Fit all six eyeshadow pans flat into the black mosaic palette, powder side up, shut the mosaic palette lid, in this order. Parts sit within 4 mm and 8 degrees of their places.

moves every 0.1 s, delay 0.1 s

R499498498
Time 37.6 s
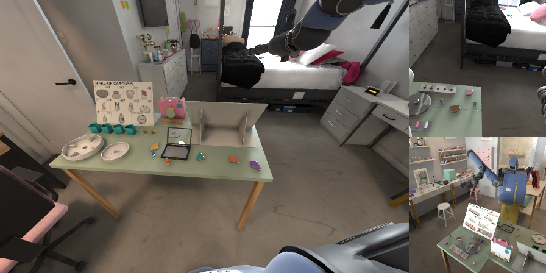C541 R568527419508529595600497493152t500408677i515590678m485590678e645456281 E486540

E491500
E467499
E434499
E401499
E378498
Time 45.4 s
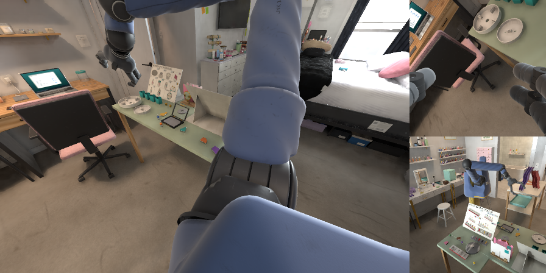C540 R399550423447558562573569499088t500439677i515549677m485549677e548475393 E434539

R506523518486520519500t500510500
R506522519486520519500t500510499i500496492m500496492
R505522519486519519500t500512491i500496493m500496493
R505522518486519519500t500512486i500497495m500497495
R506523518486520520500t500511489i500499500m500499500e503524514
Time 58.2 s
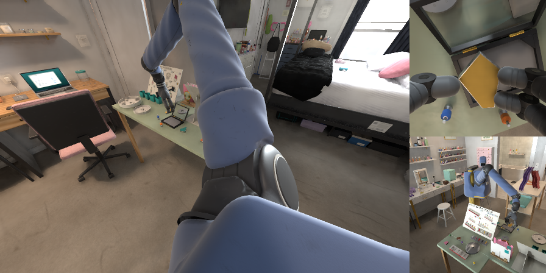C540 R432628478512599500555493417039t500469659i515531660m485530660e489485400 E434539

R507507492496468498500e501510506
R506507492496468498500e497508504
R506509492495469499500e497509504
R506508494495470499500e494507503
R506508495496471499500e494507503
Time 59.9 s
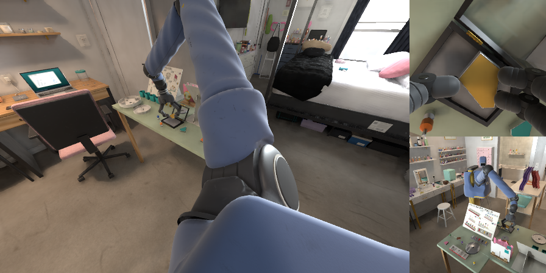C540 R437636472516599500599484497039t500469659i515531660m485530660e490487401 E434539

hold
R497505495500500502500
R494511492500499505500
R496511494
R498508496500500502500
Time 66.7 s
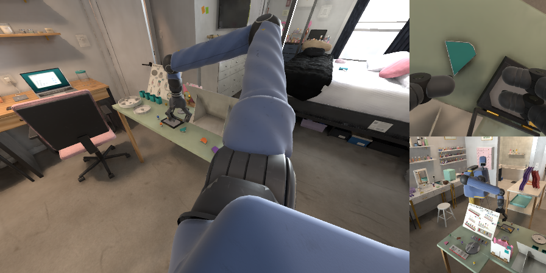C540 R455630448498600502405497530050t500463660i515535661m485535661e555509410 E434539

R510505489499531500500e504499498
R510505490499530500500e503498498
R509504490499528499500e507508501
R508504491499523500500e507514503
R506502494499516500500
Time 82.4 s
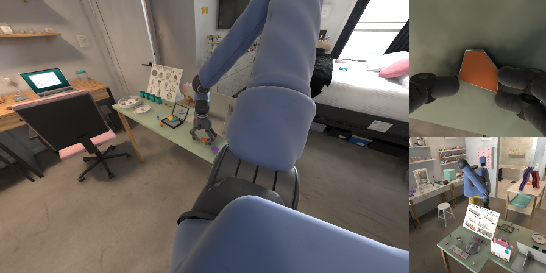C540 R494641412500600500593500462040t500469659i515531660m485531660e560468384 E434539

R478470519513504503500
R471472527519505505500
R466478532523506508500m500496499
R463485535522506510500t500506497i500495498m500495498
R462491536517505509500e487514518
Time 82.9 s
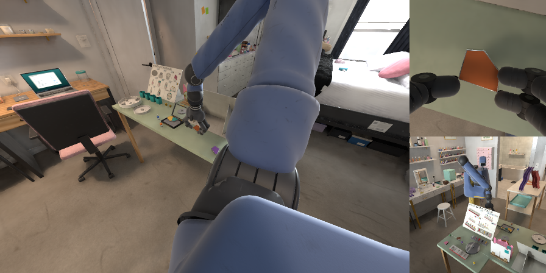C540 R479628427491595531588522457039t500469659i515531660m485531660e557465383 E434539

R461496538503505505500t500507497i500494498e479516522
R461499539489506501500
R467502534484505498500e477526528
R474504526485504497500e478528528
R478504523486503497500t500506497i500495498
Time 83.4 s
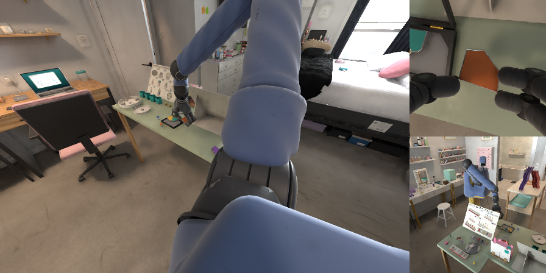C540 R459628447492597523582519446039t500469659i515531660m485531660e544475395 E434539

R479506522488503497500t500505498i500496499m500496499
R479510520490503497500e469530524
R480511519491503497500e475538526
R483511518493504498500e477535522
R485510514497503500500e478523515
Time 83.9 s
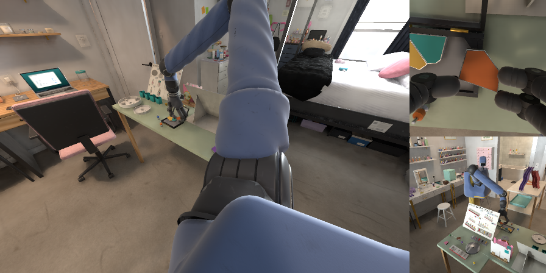C540 R449633457499600503580503439039t500469659i515531660m485531660e531487404 E434539

R490506509500502500500e483513508
R496501502t500505497i500495498
Ri500496499
hold
Rt500505498
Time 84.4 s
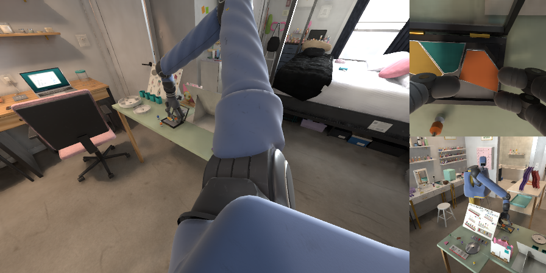C540 R444637462500600500577500437039t500469659i515531661m485531661e524492408 E434539

R499501498500499500500
R497504496500497500500
R496507495500497501500
R498508497
R500507498
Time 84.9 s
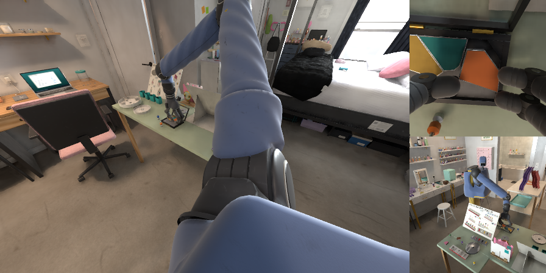C540 R443640461500600500579500439039t500469659i515531661m485531661e523494409 E434539

R500504499500500500500
R502501500
R504499501
R506499502
R506498502
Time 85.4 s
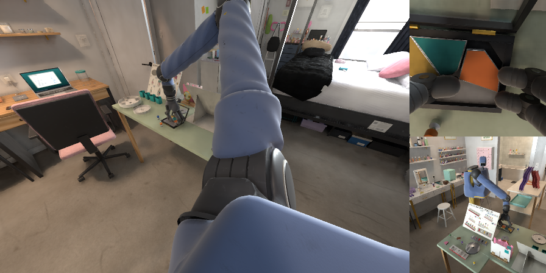C540 R443642461500600500579500439039t500469659i515531661m485531661e523495409 E434539

R504498501t500502499i500498499m500498499
Rt500500501i500499500m500499500
Rt500498500i500502500m500502500
Rt500497500i500503500m500503500
hold
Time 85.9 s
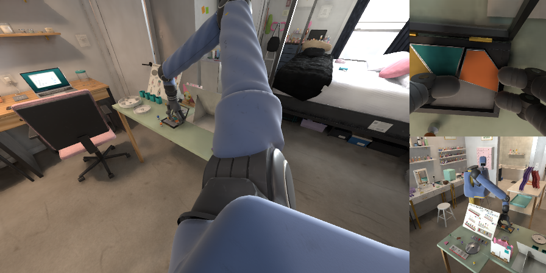C540 R445642462499600500579500439040t500469659i515531661m485531661e524495409 E434539

Rt500497500i500502500
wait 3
Rt500499501
hold
Rt500499501
hold
R503492498502501500500
R507480496505502502500
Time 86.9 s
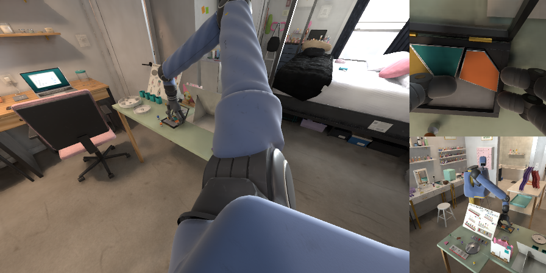C540 R445642462500600500579500439046t500465659i515534661m485534661e524495409 E434539

R511471492507505503500e526485490
R514470489508509504500e521474483
R516471489509510504500i500500499e515466478
R517473489509510504500t500498501i500501501m500502501e511463475
R518473489510511506500e515466474
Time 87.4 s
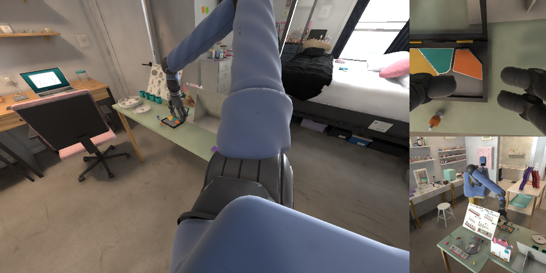C540 R451628459494599516570516430047t500465659i515534660m485534661e538477397 E434539

R520472488512512507500e528476476
R521471487512511507500e535485479
R522470486512512507500e535487478
R523466485512513508500e535485475
R525464484512514509500e534483471
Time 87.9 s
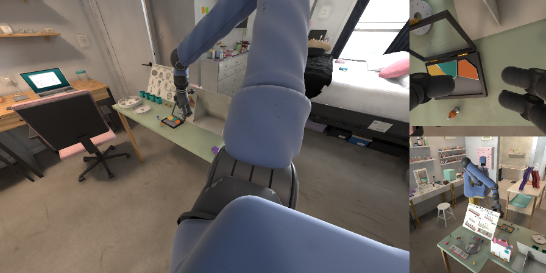C540 R462612453486591539548541422050t500463660i515535662m485536662e557465382 E434539

R529459483510516510500
R533455482508518510500
R537453484504518509500
R539453488500518508500e529481455
R541454493499519507500e526482455
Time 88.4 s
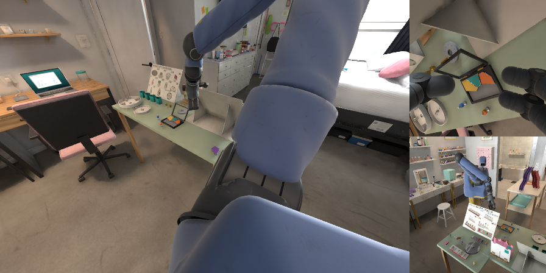C540 R481588445486581557512558420050t500463660i515535662m485536662e577454358 E434539

R543455497498519507500e525487457
R546459503498519507500e527495463
R547462509499519506500e532507475
R549467516499519506500e533515486
R551472522499519506500e528516492
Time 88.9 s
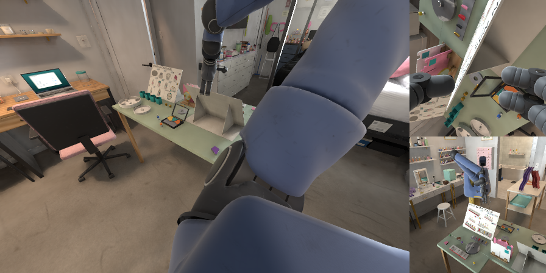C540 R503568447494581558478556420050t500463660i515535662m485536662e591451341 E434539

R552480524499519506500e521514496
R552487524500519506500e516512498
R552497524501519506500e513513502
R553507524501520506500
R551520522501519506500
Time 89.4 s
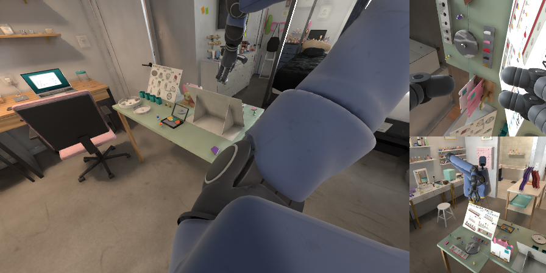C540 R535560461504581558441549436050t500463660i515535662m485536662e606461336 E434539

R548529521501519507500
R543535521502519508500
R540538523502518508500
R538538526502518508500
R536538528503518508500
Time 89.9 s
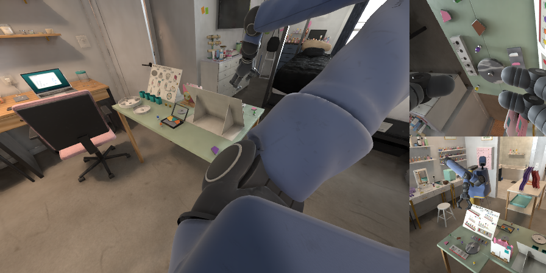C540 R560578474511582556415538462050t500463660i515535662m485536662e614475344 E434539

R534538530503518508500
R534538532502518509500
R534538533499518510500
R533537534496518511500
R532537535491519511500
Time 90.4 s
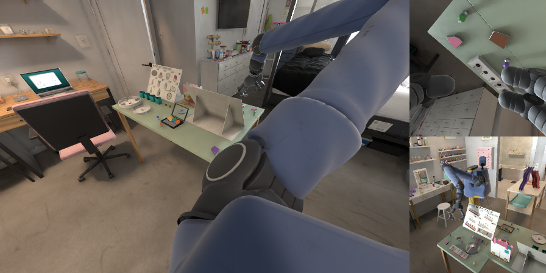C540 R580600492515584551402520495050t500463660i515535662m485536662e617492358 E434539

R531536535487519512500
R527531531485516511500
R523525526485514509500
R520521523487513507500
R515516518490510505500
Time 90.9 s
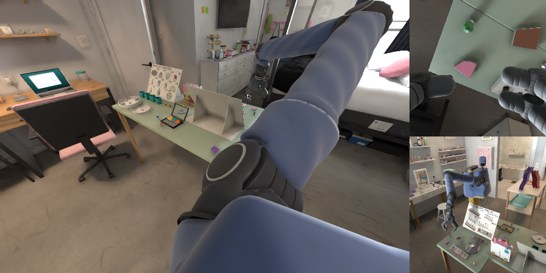C540 R595619508508597524403502523050t500463660i515535662m485536662e604509383 E434539

R510512512493508503500
R509509509495507502500
R509508510496506502500
R509509510496506502500
R508510510495506501500
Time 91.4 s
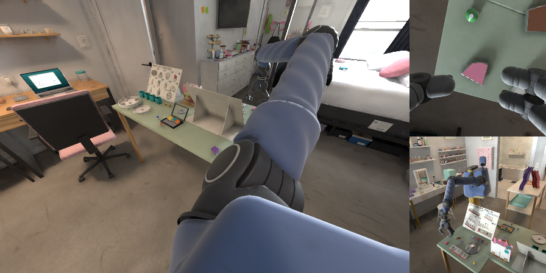C540 R601625515503599511407499536050t500463660i515535662m485536662e594518395 E434539

R506508507496505501500
R504505503498503500500
R503501501499502500500
R502500500499502500500
R502502501499502500500
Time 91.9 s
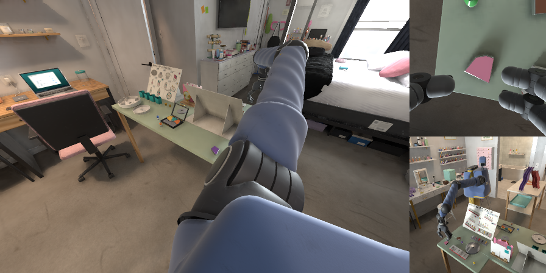C540 R605630519502600504410500543050t500463660i515535662m485536662e581527405 E434539

R502503501499502500500
R502503500
R502503499499501501500
R502501499499502501500
R502502500499503500500
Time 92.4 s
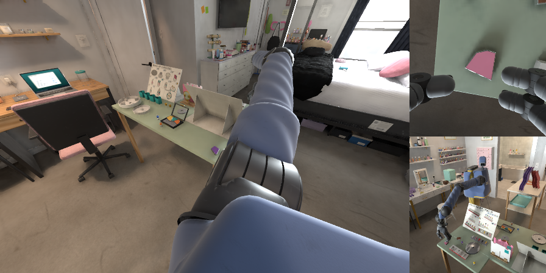C540 R607632521501600501412500547050t500463660i515535662m485536662e571535411 E434539

R502503499499502500500
hold
hold
hold
hold
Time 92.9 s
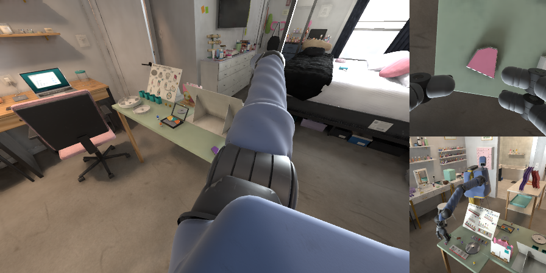C540 R608633522501600499413501549050t500463660i515535662m485536662e568536413 E434539

R498505495t500501499
R497513494501501501500i500499498m500499498
R497517494t500501499
R497516494m500499499
R497514494
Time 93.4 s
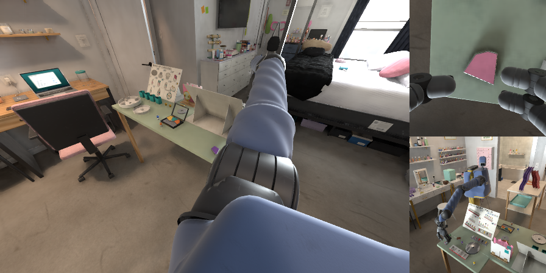C540 R607639521500600500413500549048t500464659i515534660m485535660e570541413 E434539

R498509495
R500506495
R500504494
hold
R499499495
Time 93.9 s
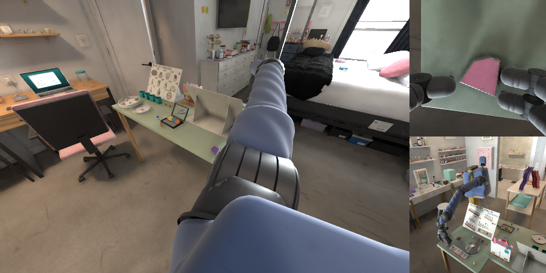C540 R606644521500600500413500549048t500464659i515534660m485535660e570544413 E434539

hold
Rt500508500i500492500m500492500
Rt500511500i500488500m500488500
Ri500488500m500488500
Rt500500499i500500499m500500499
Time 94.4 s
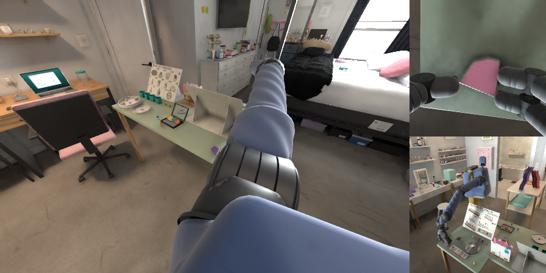C540 R606644521500600500413500549037t500469660i515528661m485528661e570544413 E434539

Rt500503497i500499498m500500498
Rt500504497m500500498
Rt500505498m500498499
Ri500497499
Rt500505498m500497499
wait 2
R499494495t500507497i500495499m500496499
R499489495
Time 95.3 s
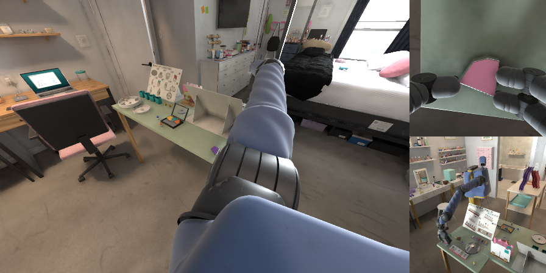C540 R606644521500600500413500549037t500469659i515529660m485529660e570544413 E434539

R499490496501500500500
R499494496502500499500
R499496496502500499500
R499496496502500500500
Re500512501
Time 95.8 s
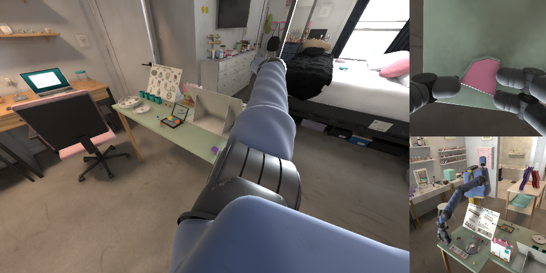C540 R606641522500600502413499549037t500470659i515529660m485529660e572542412 E434539

R498497493501500500500e498511502
R498497492501499499500e500513502
R497497492e499511501
R497496491e501507501
R497496491e503504500
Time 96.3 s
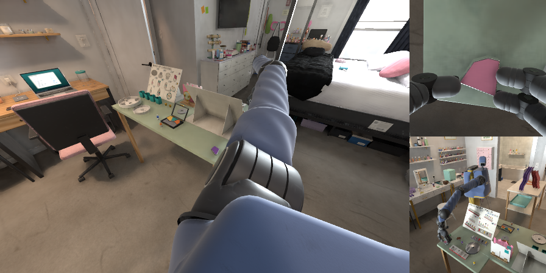C540 R606640522501600504413499549037t500470659i515529660m485529660e573545412 E434539

R497495492501500500500e505503498
R498496493e505503499
R498496494501499500500e505503499
R498497493501499500500e505507499
R498497493501500500500e505508499
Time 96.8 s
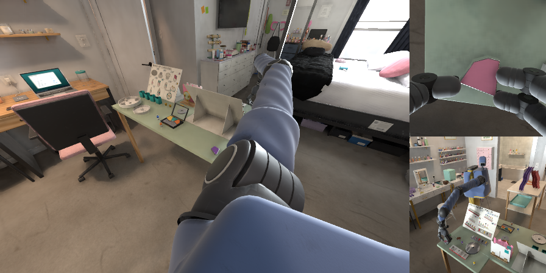C540 R605639521502600505412499548037t500470659i515529660m485529660e578543409 E434539

R499497494501500500500e503509499
R499498494501499499500e501512501
R496494496503498498500
R492489495505496498500
R491484494506495497500e527484481
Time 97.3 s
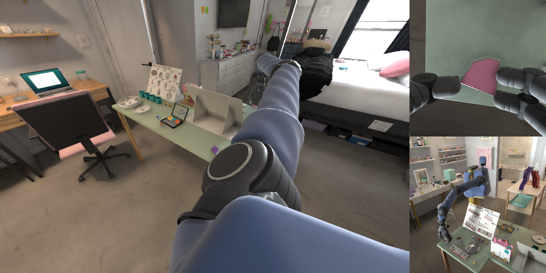C540 R605638521503600508412499547037t500470659i515529660m485529660e586543405 E434539

R491483494506494497500e520484484
R487480495508492496500e523484480
R482475496511490495500e528479473
R478471494515487493500i500494497m500494498
R475469493518486491500
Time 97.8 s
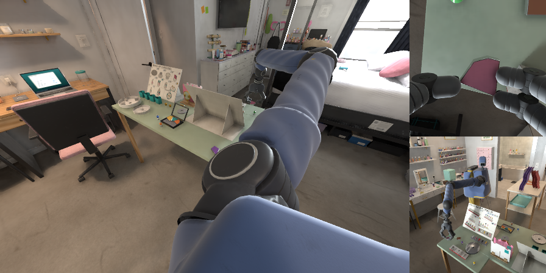C540 R598628519509597524406501534037t500470659i515529660m485529660e604530390 E434539

R472466492520485489500
R468464492522483487500
R463461491522482485500
R460459490521482484500e514485477
R456457488517482483500e508485483
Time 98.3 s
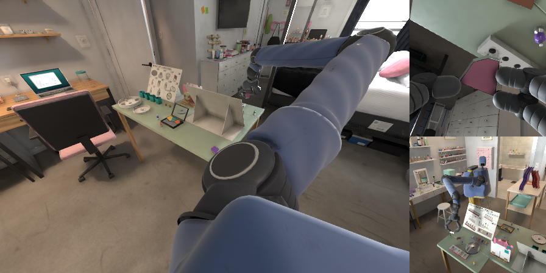C540 R579606516518574565402520505037t500470659i515529660m485529660e621515368 E434539

R453456486513482483500
R450456484508482484500
R450456482502482484500
R449459479499482484500
R449461477498483485500
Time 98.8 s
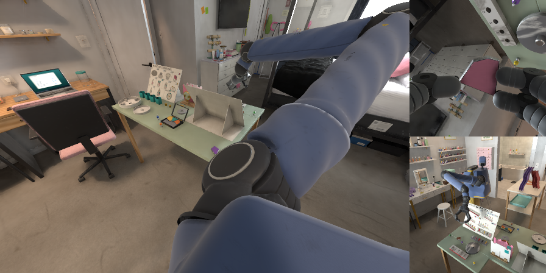C540 R552582507512557581416550478037t500470659i515529660m485529660e619502364 E434539

R449464476498483485500
R448466475498483485500e487485504
R446468473499483486500
R445471471499483486500
R445475470499482486500
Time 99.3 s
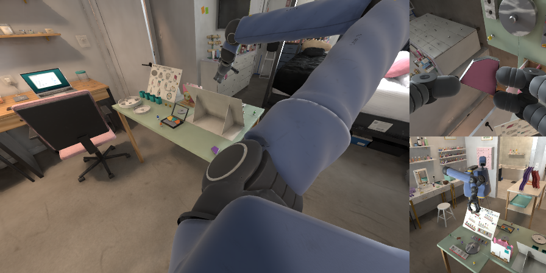C540 R523563493502557582445569454037t500470659i515529660m485529660e611490364 E434539

R444480469500482486500
R443486468501482487500
R443494467500482487500
R442502468498481487500
R442509471496481487500
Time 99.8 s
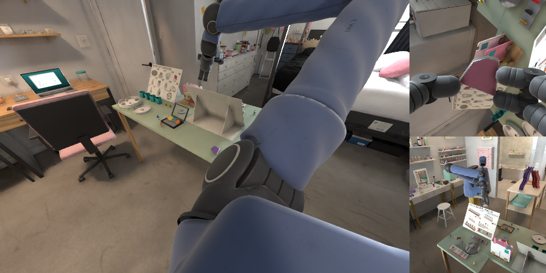C540 R491557475489558581484579441037t500470659i515529660m485529660e599483370 E434539

R444517476493481487500
R447522481491482487500
R452527486489482487500
R459530490488483488500
R465531492487484488500e469516531
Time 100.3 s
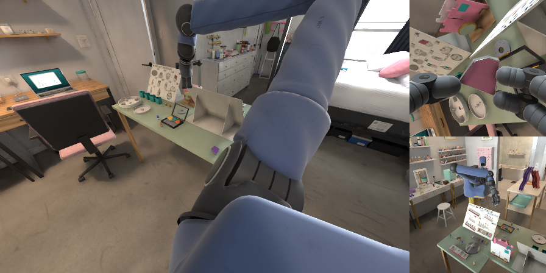C540 R465568464481571568522570433037t500470659i515529660m485529660e584482382 E434539

R470530494488485489500e471519530
R476529496490487491500e474516524
R480529497490488491500
R481529497491487491500
R482530498491487492500
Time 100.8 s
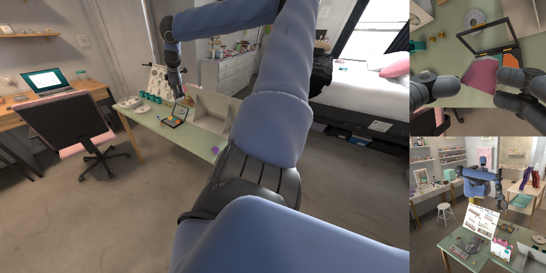C540 R449586460483587546554547430037t500470659i515529660m485529660e566487395 E434539

R484530499491487493500
R485530500491487493500
R487531500491487493500
R487531499491487493500
R487531500491487493500
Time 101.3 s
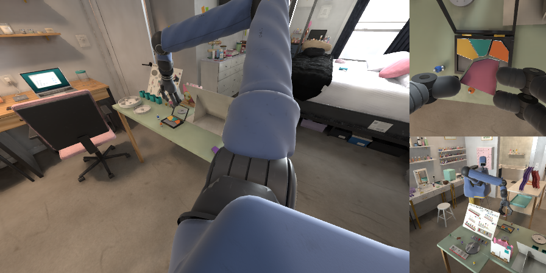C540 R439607460489596524578523442037t500470659i515529660m485529660e544489404 E434539

R487533500492487494500e454499507
R487535500492486495500e451496504
R487535500492485495500e453505507
R488535500493486496500e458514510
R492533500494490498500
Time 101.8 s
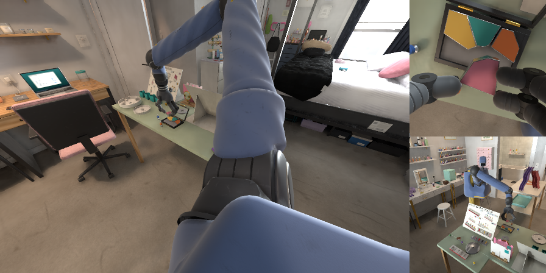C540 R433625460497600508592505461037t500470659i515529660m485529660e523488406 E434539

R496526500495494499500
R499512499
R500500498500499500500
hold
hold
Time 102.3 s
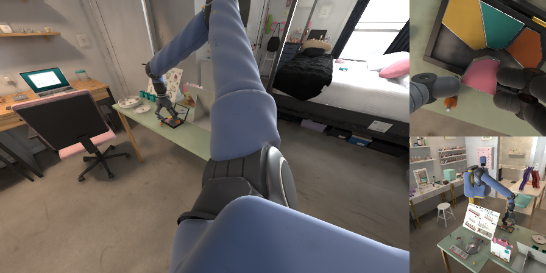C540 R430637460500600500596500471037t500470659i515529660m485529660e513493408 E434539

R501502500
R501506501500501501500
R501505500
R501503499
R501502498
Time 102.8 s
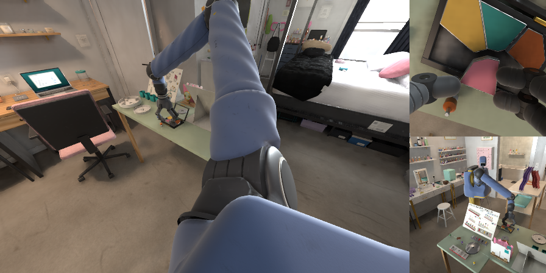C540 R431640460500600500595500470037t500470659i515529660m485529660e513495409 E434539

R500502498
hold
R501499500
R502498502
R503498503
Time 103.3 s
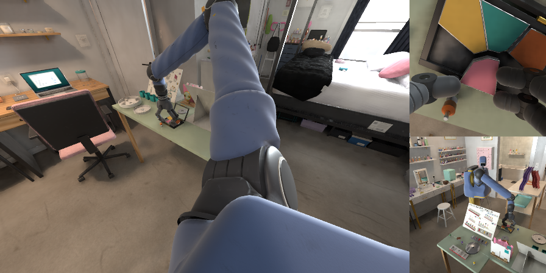C540 R431641461500600500595500470037t500470659i515529660m485529660e513496409 E434539

R502499502
R501500500
R501501499
R501502499t500505498i500495498m500496499
R500501499t500502500i500498500m500499500
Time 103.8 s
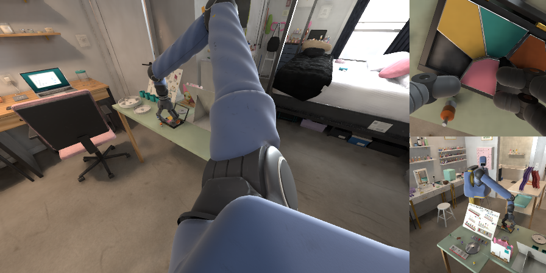C540 R431642462500600500595500470037t500470659i515529660m485529660e513496410 E434539

Rt500499500i500501500m500501500
Rt500498500i500502500m500502500
R501498498t500497500i500503500m500503500
Rt500497500
hold
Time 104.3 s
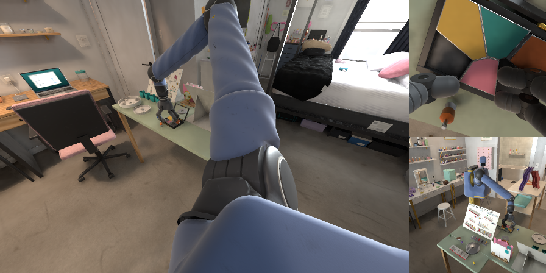C540 R431642462500600500595500470040t500468659i515530660m485531660e513497410 E434539

hold
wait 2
R502485498504501501500
R504472497508504503500t500498500i500503500m500502500
R509467494509510506500e543500499
R512468493509515507500i500502500e548506500
